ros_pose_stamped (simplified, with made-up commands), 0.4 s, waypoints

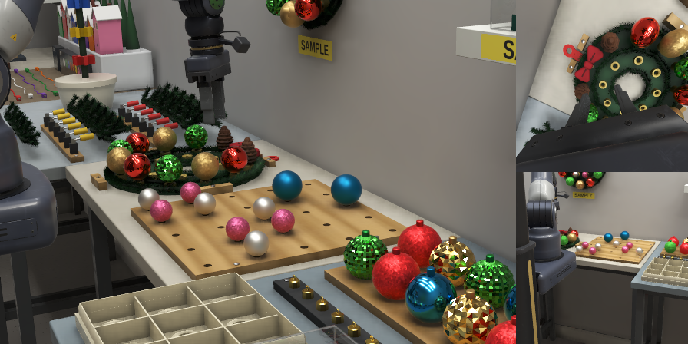R 535 216 90, 4 -4 -100, -67 -74 0, 47. Base. Camera -32 -1342 423, 37 89 -26, 92 -40 -4
pose: {position: {x: 0.5354, y: 0.2161, z: 0.0896}, orientation: {x: 0.932, y: -0.360, z: 0.026, w: 0.010}}
gripper: {position: 0.0467}
base: {forward: 0.0000, left: 0.0000, turn_left: 0.000}

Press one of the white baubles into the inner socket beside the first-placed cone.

pose: {position: {x: 0.4308, y: 0.0921, z: 0.0910}, orientation: {x: 0.958, y: -0.287, z: 0.014, w: 0.005}}
base: {forward: -0.0002, left: 0.0000, turn_left: 0.000}
